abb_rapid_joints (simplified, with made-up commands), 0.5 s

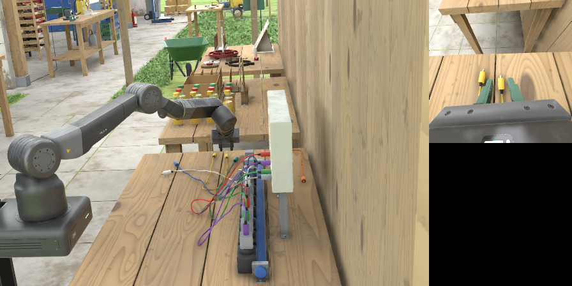R joints -50 85 15 35 53 -59, 580 702 51, -5 66 -75, 100 7 0, 33. Torso joints 503. Base. Camera 742 -1509 794, -9 95 -31, 100 7 -7
MoveAbsJ [-50.1,85.2,14.9,35.5,53.1,-58.9], v10, fine, tool0;
g_MoveTo 32.6;
Set_torso [503.4];
Set_base [0.0,0.0,0.0];

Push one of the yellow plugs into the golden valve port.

MoveAbsJ [-50.4,89.1,11.7,35.7,52.2,-59.3], v80, fine, tool0;
Set_base [-0.1,0.0,0.0];
